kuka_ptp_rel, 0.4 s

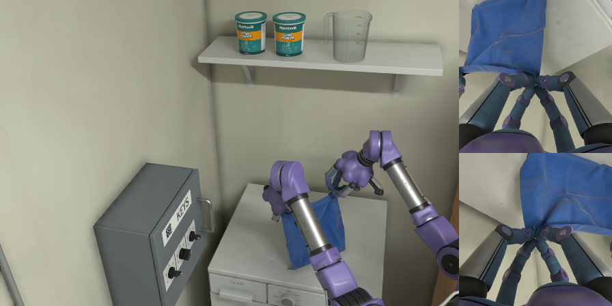R joints 46 -13 82 138 120 88, 790 -95 1083, 50 21 -84, 42 80 44, 6, tips 0 -14 177, 12 1 175, 0 12 175, -9 -1 174. L joints 46 -8 83 49 -122 -5, 789 127 1091, 49 -25 -83, -45 75 -49, 5, tips 0 14 177, 12 -1 175, 1 -11 175, -9 1 175. Camera -308 838 2087, 77 -37 -51, -46 -88 -6

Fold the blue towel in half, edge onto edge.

R: PTP_REL {A1 3.78, A2 0.37, A3 -17.73, A4 7.38, A5 -25.46, A6 14.13}
R: GRIP(0.0)
R: SET_thumb({thumb_x 0.0, thumb_y 5.8, thumb_z -3.2})
R: SET_index({index_x -7.4, index_y 0.3, index_z -5.2})
R: SET_middle({middle_x 0.2, middle_y -7.8, middle_z -5.1})
R: SET_ring({ring_x 8.1, ring_y -0.2, ring_z -5.3})
L: PTP_REL {A1 3.06, A2 0.54, A3 -16.55, A4 -13.90, A5 25.16, A6 -12.95}
L: GRIP(0.0)
L: SET_thumb({thumb_x 0.0, thumb_y -5.8, thumb_z -4.1})
L: SET_index({index_x -8.7, index_y 0.0, index_z -6.3})
L: SET_middle({middle_x -1.0, middle_y 8.9, middle_z -6.2})
L: SET_ring({ring_x 9.0, ring_y 0.1, ring_z -6.3})
